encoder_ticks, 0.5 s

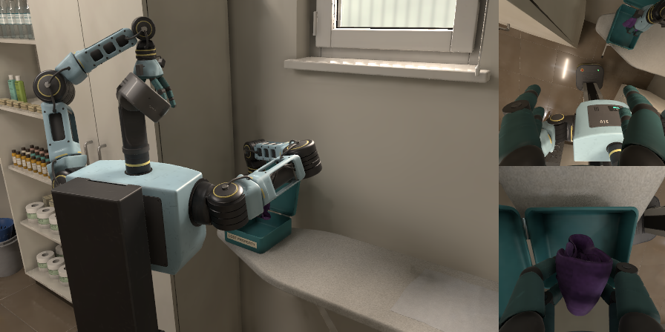R joints 104 30 -110 86 -77 79 68, 522 -132 989, 0 0 -100, -96 27 0, 20, tips 19 -21 131, 19 15 133, -19 14 133, -19 -15 133. L joints 166 25 -117 78 -26 115 -39, 323 129 1395, 0 0 -100, 0 -100 0, 112, tips 19 66 131, 19 -66 131, -19 -66 131, -19 66 131. Torso joints 725. Base. Camera -840 -679 1679, 87 37 -34, 38 -93 -3
3232,2391,796,3025,1176,2941,2822,20,19,-21,131,19,15,133,-19,14,133,-19,-15,133,3936,2329,717,2934,1749,3361,1608,112,19,66,131,19,-66,131,-19,-66,131,-19,66,131,725,0,0,2048

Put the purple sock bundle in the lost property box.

3149,2367,745,2999,1124,2842,2828,19,19,-20,131,19,15,133,-19,12,132,-19,-14,132,3936,2331,717,2940,1749,3357,1610,112,19,66,131,19,-66,131,-19,-66,131,-19,66,131,727,0,0,2048
